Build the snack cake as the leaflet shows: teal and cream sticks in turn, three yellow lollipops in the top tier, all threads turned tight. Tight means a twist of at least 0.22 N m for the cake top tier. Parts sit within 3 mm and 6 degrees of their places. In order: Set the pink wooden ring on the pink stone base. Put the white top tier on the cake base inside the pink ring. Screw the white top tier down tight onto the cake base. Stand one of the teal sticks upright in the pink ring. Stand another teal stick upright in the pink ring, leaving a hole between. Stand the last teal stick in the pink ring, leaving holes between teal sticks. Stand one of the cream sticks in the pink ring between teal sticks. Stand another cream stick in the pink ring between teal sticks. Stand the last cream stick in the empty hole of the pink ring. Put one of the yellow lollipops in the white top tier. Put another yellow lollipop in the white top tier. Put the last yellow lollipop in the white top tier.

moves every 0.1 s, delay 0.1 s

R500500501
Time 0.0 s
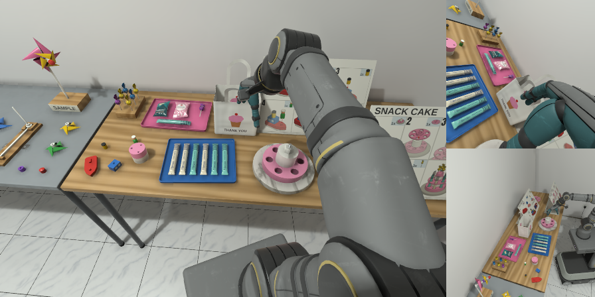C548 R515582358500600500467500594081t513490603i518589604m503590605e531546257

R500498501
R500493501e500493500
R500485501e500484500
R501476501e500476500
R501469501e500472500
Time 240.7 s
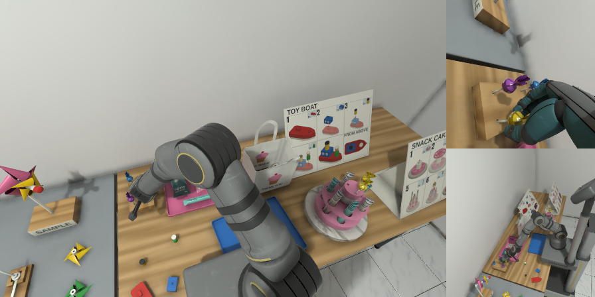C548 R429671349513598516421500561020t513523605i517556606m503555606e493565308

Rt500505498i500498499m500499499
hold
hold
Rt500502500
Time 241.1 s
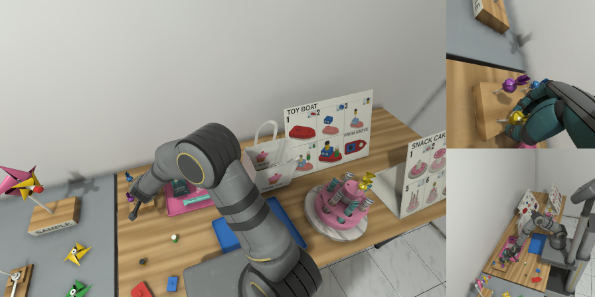C548 R429671349513598516421500561017t513525604i518555605m503554605e493565308

hold
hold
R500488501
R500475500
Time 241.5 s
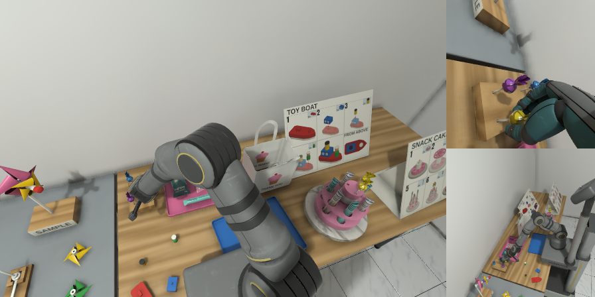C548 R429671349513598516421500561017t513525605i518555605m503554605e493565308

R501459500
R501448500
R503438500
R507433501501501500500
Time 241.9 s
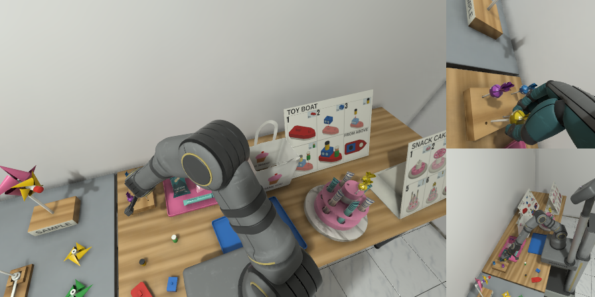C548 R429661349512598516421500561017t513525605i518555605m503554605e497560304

R521437504503502498500
R537445507505504497500
R551452510507506496500
R557455512508508496500
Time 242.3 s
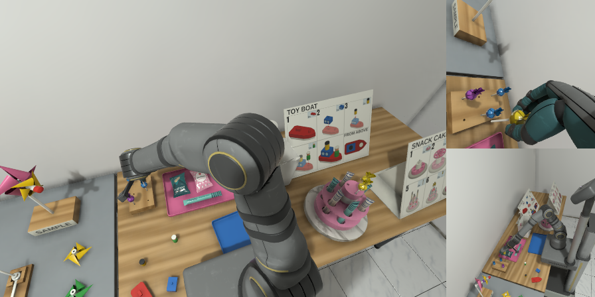C548 R434641350514597519422499562017t513525605i518555605m503554605e508551297

R560457513508509496500
R560457513508510497500
R560457513509511498500
R561457513509512499500
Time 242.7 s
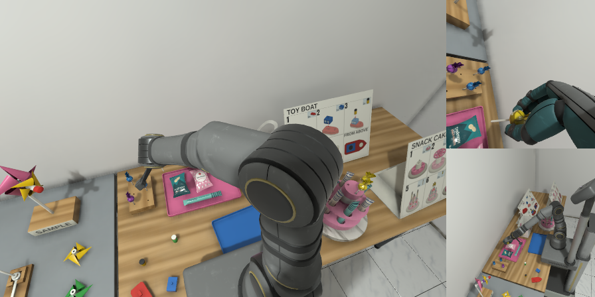C548 R452626354519595526427496569017t513525605i518555605m503554605e518545283

R561457513508514500500
R561457513508514500500
R560457513508515501500
R560457514508516502500
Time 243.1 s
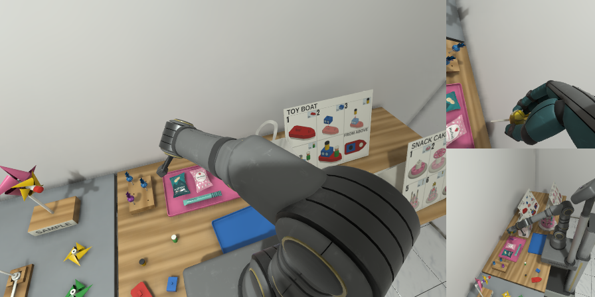C548 R471613359523592532438489577017t513525605i518555605m503554605e526544268

R561458513508516503500
R562459512507517503500
R564464510506518502500
R567469508505519502500
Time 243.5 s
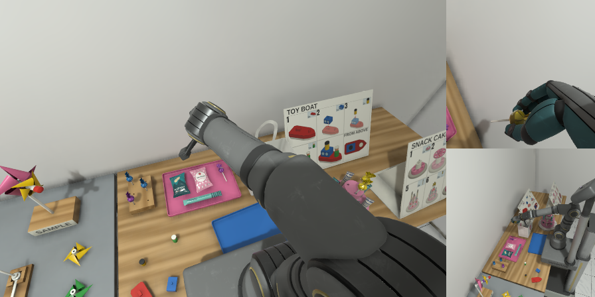C548 R491599363526590536452480585017t513525605i518555605m503554605e530545257

R570477505503519502500
R572484502501520502500
R573493498499520502500
R573501495497521502500
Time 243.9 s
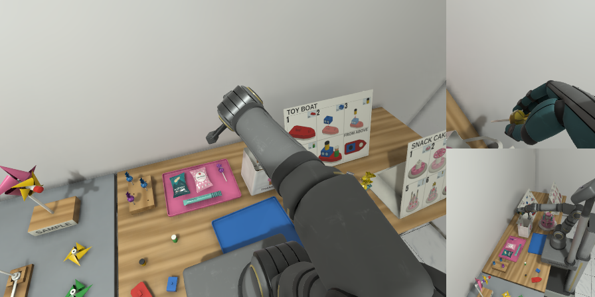C548 R512590364531589534471475592017t513525605i518555605m503554605e532548251

R573507492495521502500
R572512490493521503500
R572515489492520504500
R572516489492520505500
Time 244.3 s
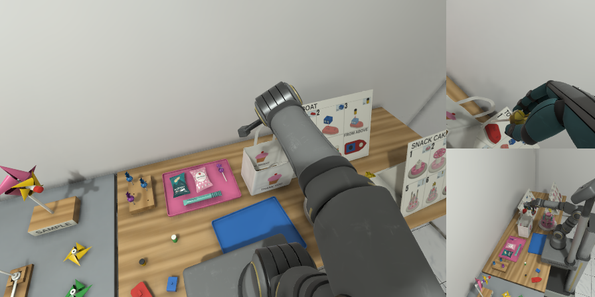C548 R536592362534591522494479598017t513525605i518555605m503554605e531549248

R572516489492520505500
R572516489493520506500
R573516489493520507500
R573517489494519507500
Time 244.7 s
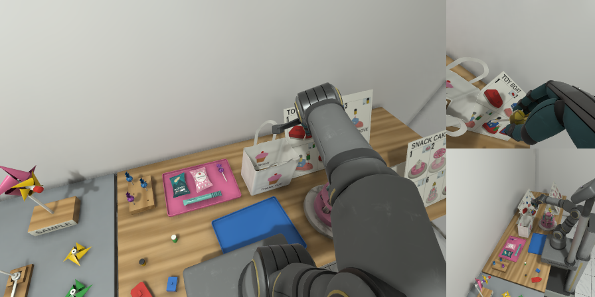C548 R559597358532595507516488598017t513525605i518555605m503554605e531547251

R573517489495518507500
R571517488496517507500
R565522488497514506500
R557528488497511505500
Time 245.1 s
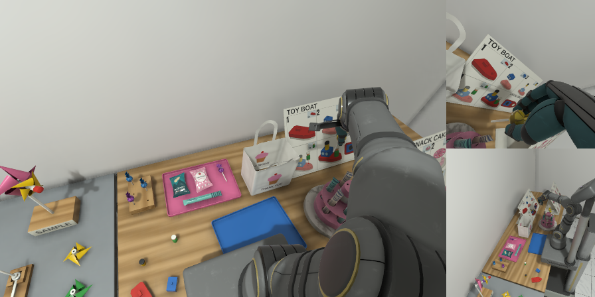C548 R582602353523597495537496593017t513525605i518555605m503554605e532545260

R542537488
R528544488499504501500
R518550489
R512549490
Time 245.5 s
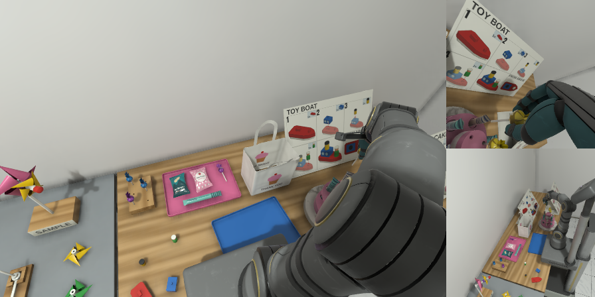C548 R597613349518598490545501589017t513525605i518555605m503554605e533544270

R508536492
R505520495
hold
hold
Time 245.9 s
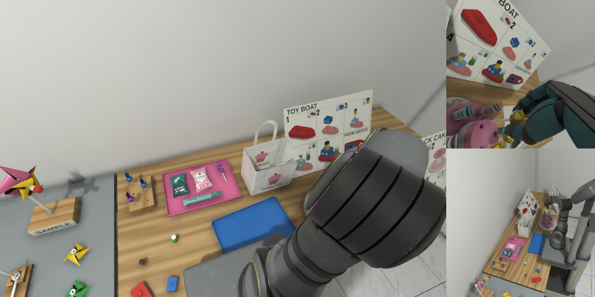C548 R600626346518598490546500589017t513525605i518555605m503554605e533544276

hold
R500500501
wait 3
R498503500497500502500
R496507500494500504500
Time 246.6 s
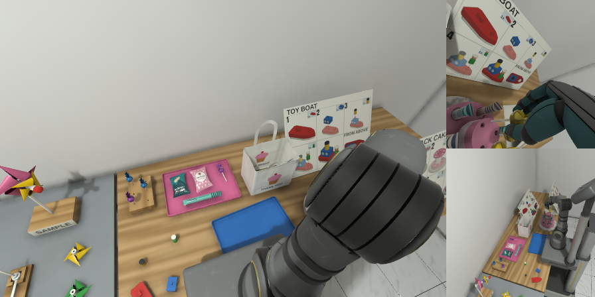C548 R600627346518598491546500589017t513525605i518555605m503554605e533544277

R496508500494500504500
R497508500
R499507500498500501500
R500507500
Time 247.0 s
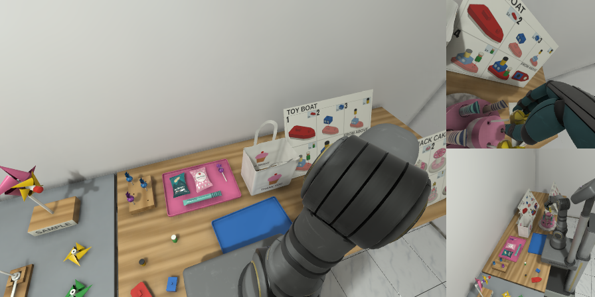C548 R599629346514598485546507589017t513525605i518555605m503554605e533544280

hold
hold
hold
hold
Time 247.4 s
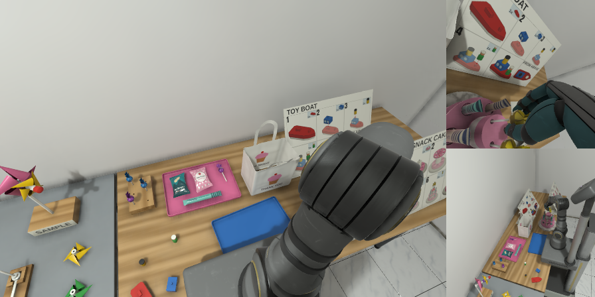C548 R599630345514598484546507588017t513525605i518555605m503554605e533544282

R500505501
R500510501
R500514501
R499515501
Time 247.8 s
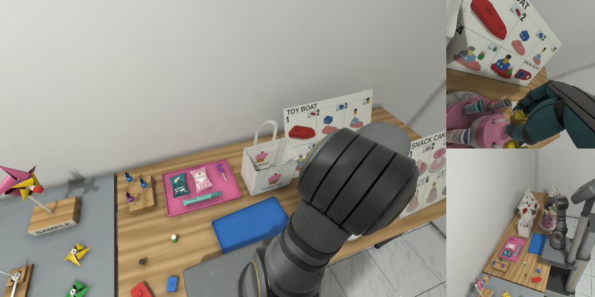C548 R599632346514598484546507588017t513525605i518555605m503554605e533544283

R500511500
hold
hold
hold
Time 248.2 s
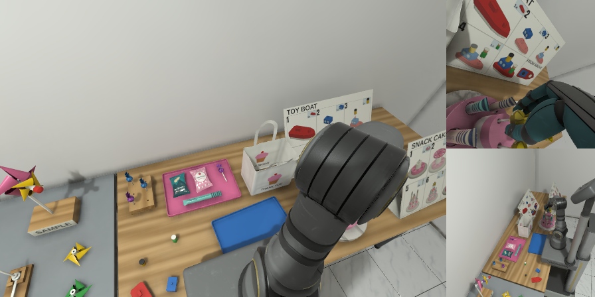C548 R599636345514598484546507588017t513525605i518555605m503554605e533545286

hold
Ri500498500
Rt500501500i500499500
Rt500499500i500501500m500501500
Rt500498500i500502500m500502500
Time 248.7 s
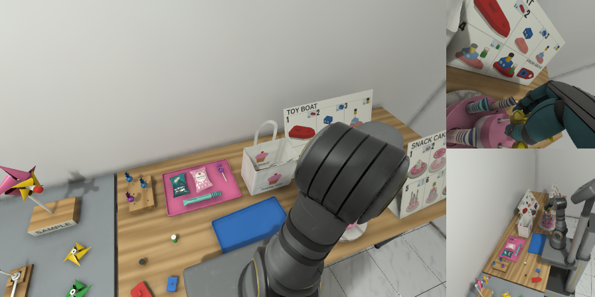C548 R599636345514598484546507588017t513525605i518555605m503554605e533545286

Rt500498500i500503500m500503500
Rt500497500i500503500m500503500
Rt500494500i500506500m500506500
Rt500494500i500504500
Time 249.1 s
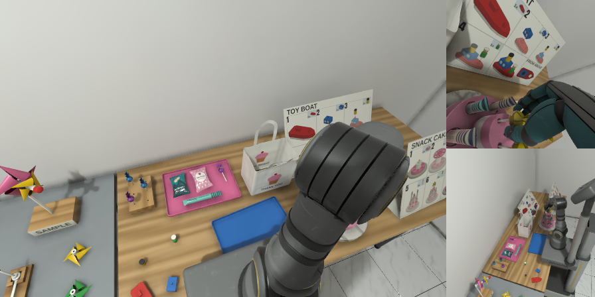C548 R599636345514598484546507588023t513522605i518558605m503557605e533545286

Ri500502500
hold
R500497501
R499483501
R498466500t500498500i500502500m501502500
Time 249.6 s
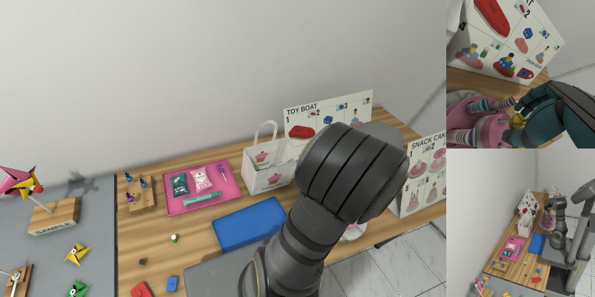C548 R599636345514598484546507588032t513517605i518561605m503562605e533545286

R495452495500500501500t500492500i500508500m501507500
R491445489t500487500i500513500m500512500
R486441480t500488500i500512500m500512500
R481440473e503509429
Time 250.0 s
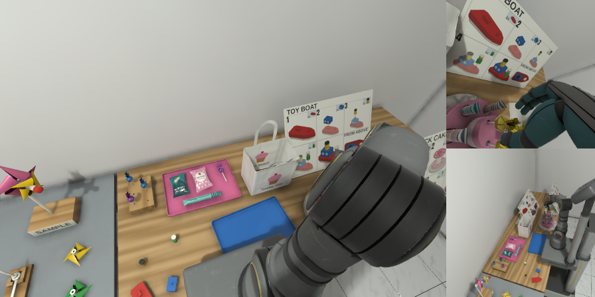C548 R598623345513598485545507589045t512511605i518568605m504568605e534544274

R477439467
R476442467m500501500
R482458476
R489476487
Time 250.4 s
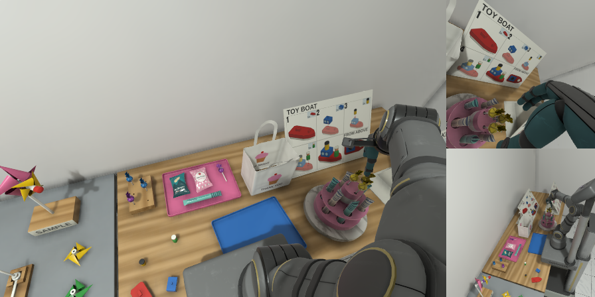C548 R591604335513598485546507589060t512503605i518576605m503576605e534547252

R495491496499500500500
hold
hold
R500500501
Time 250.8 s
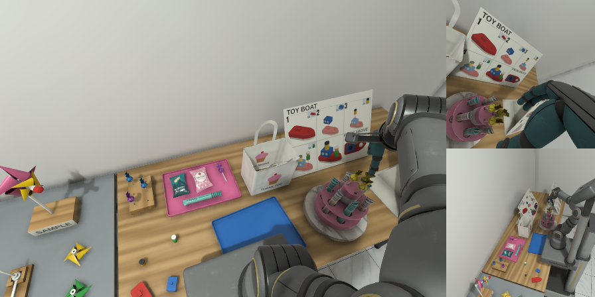C548 R588598332514598485546507588060t512503605i518576605m503576605e533549247

hold
hold
hold
hold
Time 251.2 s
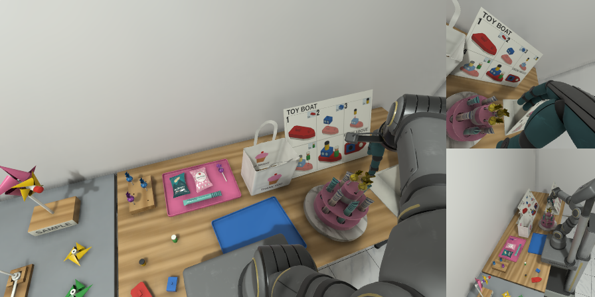C548 R588598332514598485546507588060t512503605i518576605m503576605e533549247

hold
hold
hold
hold
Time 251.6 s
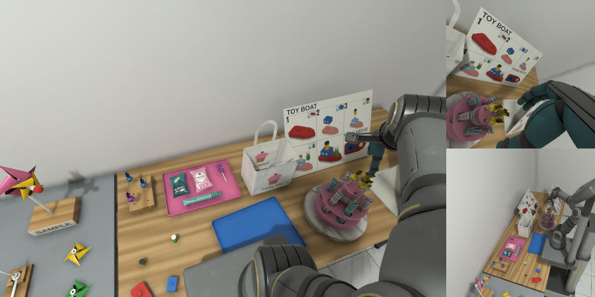C548 R588598332514598485546507588060t512503605i518576605m503576605e533549247

done
